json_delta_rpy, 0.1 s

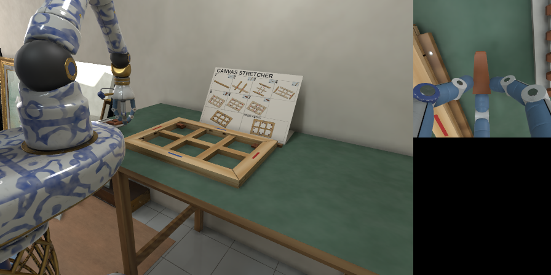R 439 232 67, -2 0 -100, 68 73 -2, 17, tips 0 -20 148, 15 10 147, -10 6 147. Base. Camera -218 -581 404, 79 49 -38, 54 -84 3

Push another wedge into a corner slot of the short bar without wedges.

{"arm": {"position": {"x": 8.3, "y": -20.8, "z": -0.6}, "rotation": {"roll": 0.4, "pitch": -0.1, "yaw": -10.5}, "grip": 0.01}}
